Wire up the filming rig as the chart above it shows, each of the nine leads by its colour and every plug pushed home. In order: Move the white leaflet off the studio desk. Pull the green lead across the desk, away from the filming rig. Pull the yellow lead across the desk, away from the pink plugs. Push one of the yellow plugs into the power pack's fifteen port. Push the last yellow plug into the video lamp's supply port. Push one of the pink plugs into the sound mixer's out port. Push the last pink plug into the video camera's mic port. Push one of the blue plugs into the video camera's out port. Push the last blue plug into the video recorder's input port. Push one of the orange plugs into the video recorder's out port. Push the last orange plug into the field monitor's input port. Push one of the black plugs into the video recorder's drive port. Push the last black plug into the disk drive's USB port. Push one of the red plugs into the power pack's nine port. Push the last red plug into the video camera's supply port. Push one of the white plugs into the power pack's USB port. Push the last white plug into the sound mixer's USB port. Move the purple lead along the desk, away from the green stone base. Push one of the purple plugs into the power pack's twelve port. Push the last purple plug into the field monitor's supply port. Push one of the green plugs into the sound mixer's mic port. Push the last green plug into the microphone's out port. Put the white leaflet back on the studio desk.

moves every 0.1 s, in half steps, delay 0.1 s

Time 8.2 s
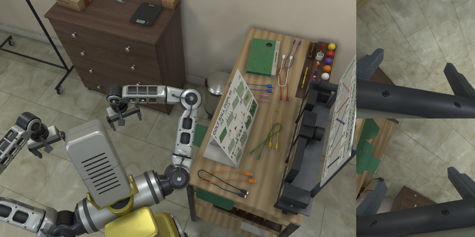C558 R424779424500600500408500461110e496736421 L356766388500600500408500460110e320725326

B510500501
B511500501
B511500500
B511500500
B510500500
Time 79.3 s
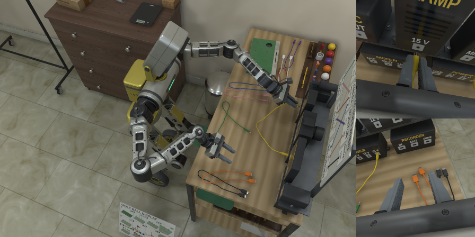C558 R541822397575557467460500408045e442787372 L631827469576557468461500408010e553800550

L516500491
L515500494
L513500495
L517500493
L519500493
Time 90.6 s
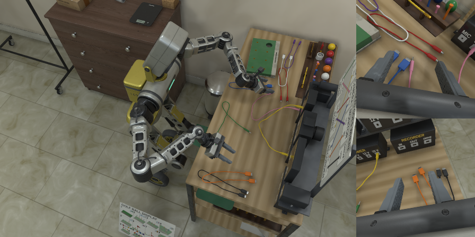C558 R541822397575557467460500408045e442787372 L608847518579557521525500403075e546809576

L499542498500498500460
L501562497500498500460
L501564497500500500467
L500556500
L500542500
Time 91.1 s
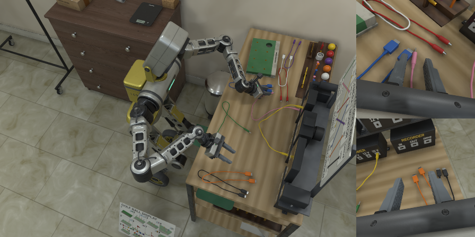C558 R541822397575557467460500408045e442787372 L609860517579557522526500403015e546814574

L500526500500500500512
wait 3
L500500500
hold
hold
L512500504
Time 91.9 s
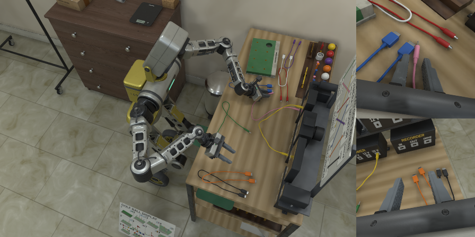C558 R541822397575557467460500408045e442787372 L609865517579557522526500404024e546816573

L524500506
L526500507
L524504507
L517504504
hold
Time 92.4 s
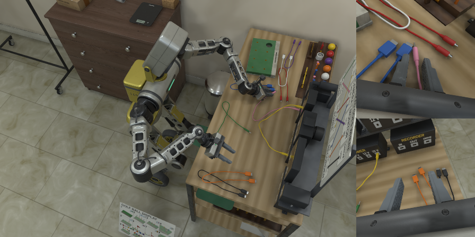C558 R541822397575557467460500408045e442787372 L614864519579557522526500404024e546816573

L503504501
L501504502500500500476
hold
hold
hold
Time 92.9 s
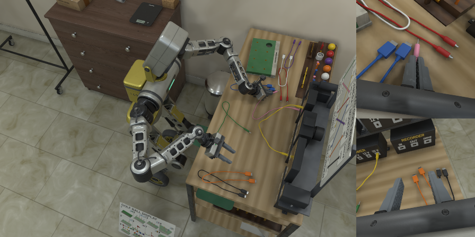C558 R541822397575557467460500408045e442787372 L614865519579557522526500404002e546816572

hold
hold
L489500489500506500500
L479498478500512500500
L473500474499514503500
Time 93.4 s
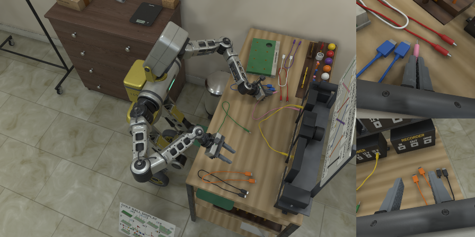C558 R541822397575557467460500408045e442787372 L613864517580556519523500403002e546816573

L476502477499514503517
L486502486
L496502495
hold
hold
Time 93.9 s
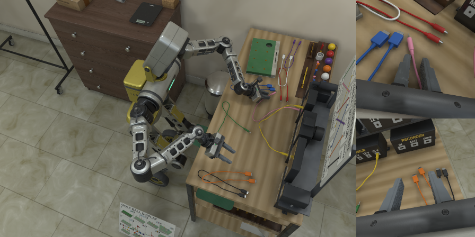C558 R541822397575557467460500408045e442787372 L609865513581557513516500401019e546816574

hold
hold
L511492506500486500497
L523482515500468500500
L535474523500452500500
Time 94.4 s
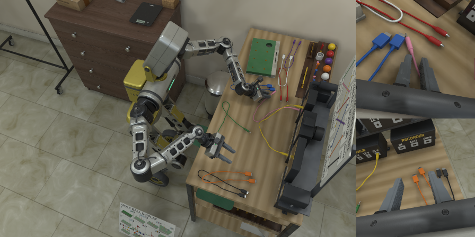C558 R541822398575557467460500408045e442787372 L610864515580557519524500403016e546816573

L538474526500446500500e519492430
L530490520502458499500
L518512512502474499500
L509526507500488500500
L503526503499496498484
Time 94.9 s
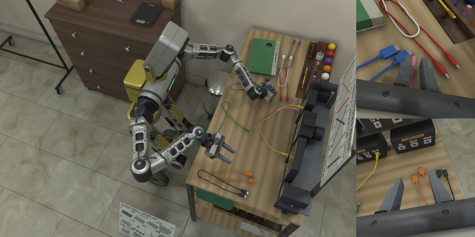C558 R541822397575557467460500408045e442787372 L618862520567557547557500418016e550816558

L500518500
hold
hold
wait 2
L500504500499502503512
L500502500
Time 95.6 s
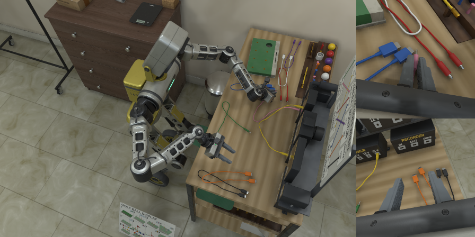C558 R541822397575557467460500408045e442787372 L618864520568556547558500418009e549818557

hold
hold
L500500500
L500504500500500500479
hold
hold
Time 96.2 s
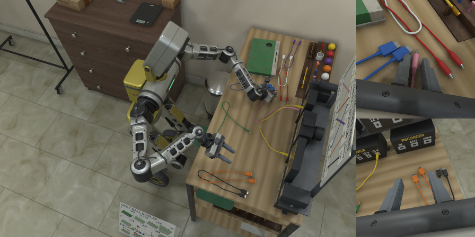C558 R541822397575557467460500408045e442787372 L618865520567557547557500418009e549818557

hold
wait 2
L494476496
L486450493
L475432497500506500500
L465426503500514500500
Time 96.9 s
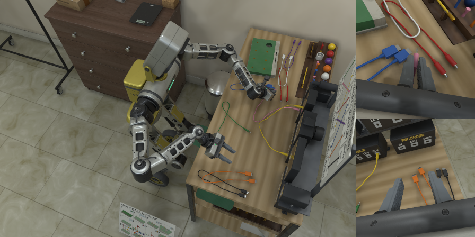C558 R541822397575557467460500408045e442787372 L616858519568557546556500417008e550816558

L456420502500524500500
L453422491500530500500
L465434456502534499500
L481448419502536499500
L488458395501536502500e515474455
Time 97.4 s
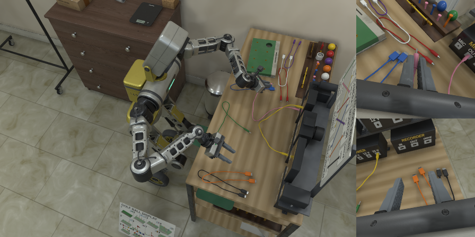C558 R541822398575557467460500408045e442787372 L606838513578557527533500405008e549807569

L490460383500536500500
L491460381500536500500
L490462383500536500500
L490460383498536501500
L489460382498536501500
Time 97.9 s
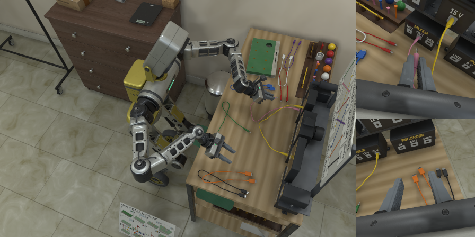C558 R541822397575557467460500408045e442787372 L603827481582557500499501400008e552802555

L490462383500536500500
L495470390499536498500
L518492411497534499500
L544518437500530500500
L554530461500520500500
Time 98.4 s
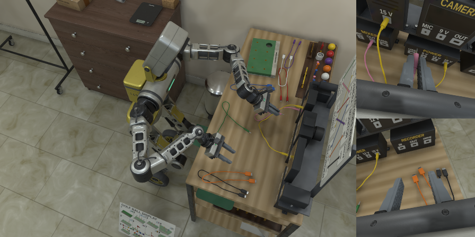C558 R541822397575557467460500408045e442787372 L604821453577557474467500405008e552798539

L549528476499510498500
L545520482499504498500
L538516487
L523510493
L508504499
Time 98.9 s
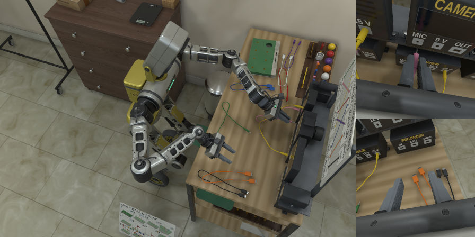C558 R541822397575557467460500408045e442787372 L616827446576557468460501408008e551801532

hold
hold
L510502498
L519502494
L520500490
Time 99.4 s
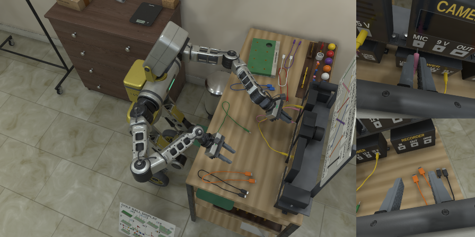C558 R541822397575557467460500408045e442787372 L618827446576557468461501408008e551801531

L516498491
L517498493
L517500493
L519500493
L519500493
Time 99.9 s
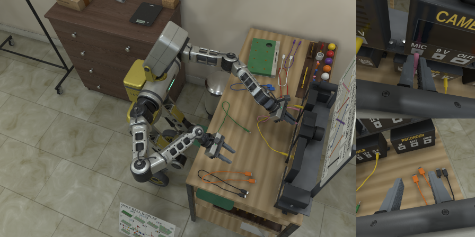C558 R541822398575557467460500408045e442787372 L622827444575558468461501408008e549801526

L519500494
hold
L510500498
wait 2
L504500500
L499500503
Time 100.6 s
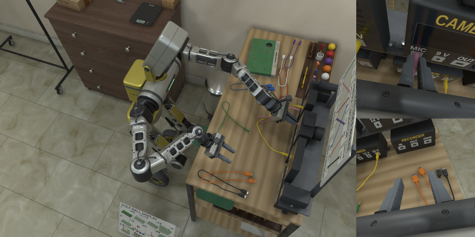C558 R541822398575557467460500408045e442787372 L623827443575558468461501408008e549800524

hold
L499500503
hold
hold
L499500503500500500510
hold
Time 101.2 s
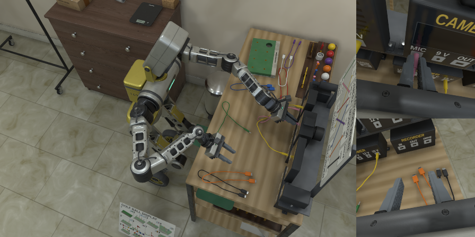C558 R541822397575557467460500408045e442787372 L623827443576557468460501408008e549801526

L500500500
hold
hold
hold
L491492506
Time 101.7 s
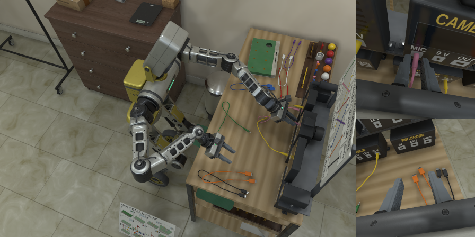C558 R541822397575557467460500408045e442787372 L623827444576557468460501408018e549801526

L475478512
L458464519500498500540
L447458523500496500540
L450468541499494498540e512482551
L463494569499490498517
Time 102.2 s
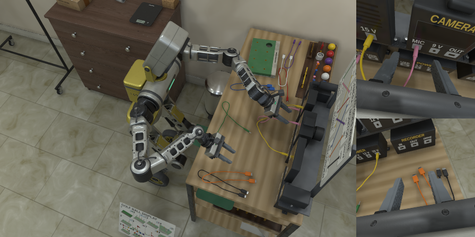C558 R541822397575557468460500408045e442787372 L613819448576556469462500407070e551798533

L481520594499488498500
L495538607499486496500
L502546613499486496500
L503548615499486498500
L505548614501486497500
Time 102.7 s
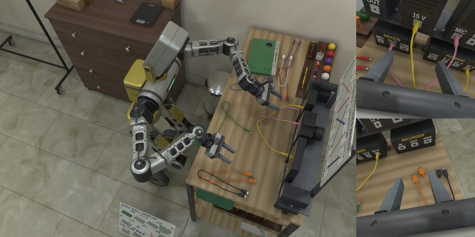C558 R541822397575557468460500408045e442787372 L610826475582553477473500404075e552802556

L505548614500486496500
L503546615499486496500
L502546613499488498500
L503546611501488497500
L504546608500486496500
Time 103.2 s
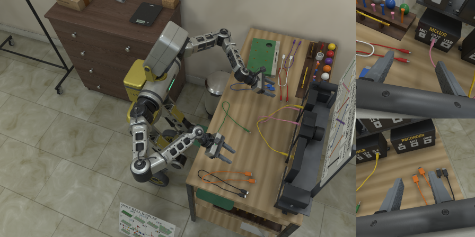C558 R541822397575557468460500408045e442787372 L610839507585551487485500401075e544807581

L503538595499488496500
L501528573499492498500
L500516543
L500508517500498500500
hold
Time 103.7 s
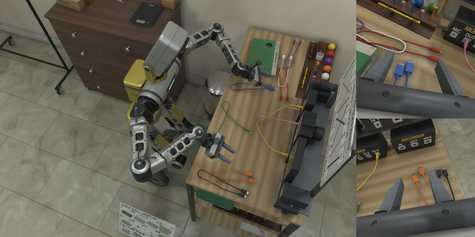C558 R541822397575557467460500408045e442787372 L611847526587548494493500400075e535808595

hold
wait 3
L501500497
hold
hold
hold
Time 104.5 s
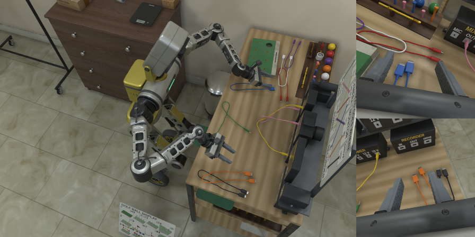C558 R541822397575557467460500408045e442787372 L611847526587548494493500400075e535809595

L501526502500502500460
L503554503500502500460
L503566503500502500460e502518493
L501564502500502500477e503514492
L501550502
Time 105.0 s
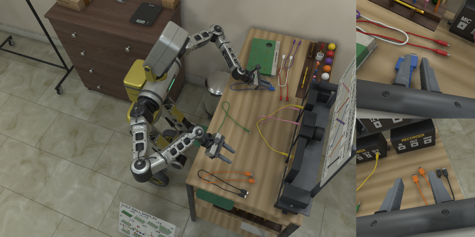C558 R541822398575557467460500408045e442787372 L612858527587548493492500400012e535811594

L500534500500500500522
L500516500
L500518504
hold
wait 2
L498504507500500504478
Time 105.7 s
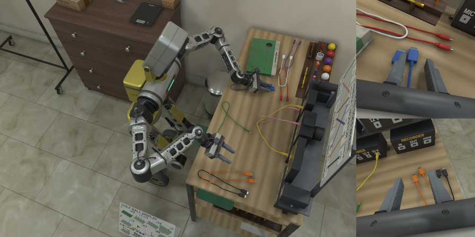C558 R541822397575557467460500408045e442787372 L612862526588546492491500400034e536814593

L495494509
L484490502
L477490503
L484496502
hold
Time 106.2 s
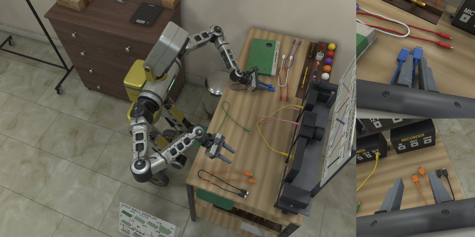C558 R541822397575557467460500408045e442787372 L609861527587548492491500400012e534812595

L500510500
L502518499
L503518497
L506512493
L510506494
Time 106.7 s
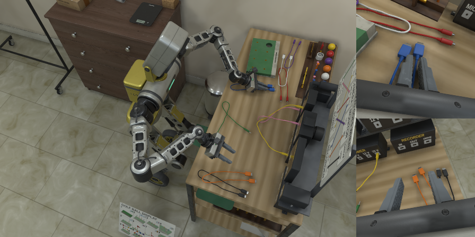C558 R541822397575557467460500408045e442787372 L608864527587548492491500400012e534814594

L516502496
L518498497
L518498497
L512500497
L504500500500502500535
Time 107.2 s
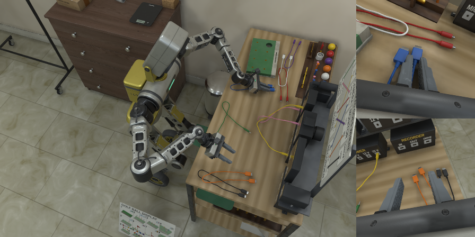C558 R541822397575557467460500408045e442787372 L612864526587548492491500400012e536814592

hold
hold
hold
hold
hold
L507502497500502500485
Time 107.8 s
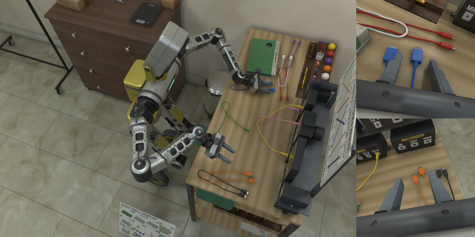C558 R541822397575557467460500408045e442787372 L613864526587548492490500400047e536814592

L517502495500504500500
L522502496500504500500
L518502497500504500500
L510502498
L504500499
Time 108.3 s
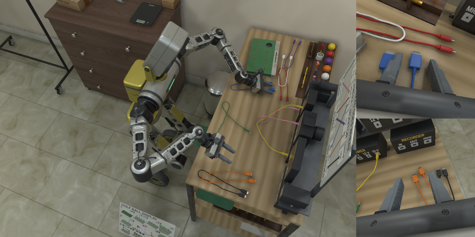C558 R541822397575557467460500408045e442787372 L617865525587548489488500401047e537814591

hold
L500500500500498500468
hold
hold
hold
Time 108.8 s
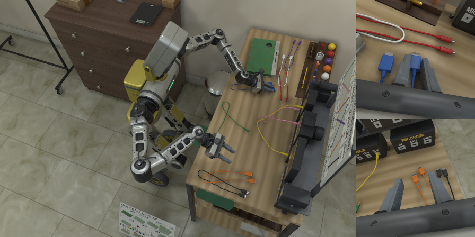C558 R541822397575557467460500408045e442787372 L617865525587548489488500401019e537814591

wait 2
L494476500
L483452496
L470446478500502500500
L459456450500504500500
L447466422500504500500
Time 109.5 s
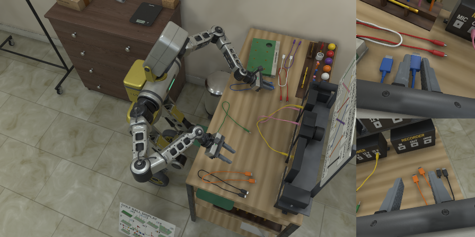C558 R541822398575557467460500408045e442787372 L613857523587548489487500401019e536812592

L440476403500504500500
L437480396500506500500e537508431
L437480396500506500500
L437482396500506500500
L437482396500506500500
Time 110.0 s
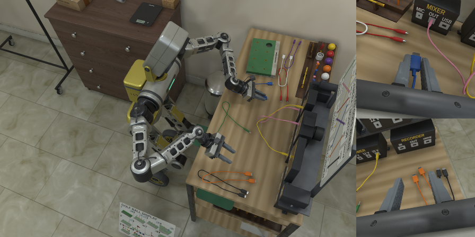C558 R541822397575557467460500408045e442787372 L597850497586548484482500402019e545814577

L437480396500506500500
L437480396500506500500
L438482398500504500500
L435480397500506500500
L435480397500506500500
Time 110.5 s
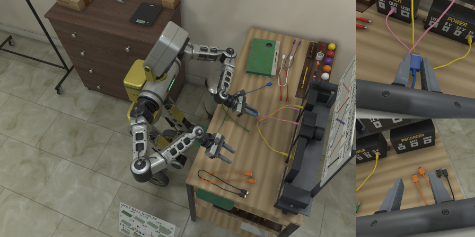C558 R541822397575557467460500408045e442787372 L580844469585548480477500403019e550817550

L437480396500506500500
L437480396500506500500
L438480398500506500500
L450480408500506500500
L470478419498506501500
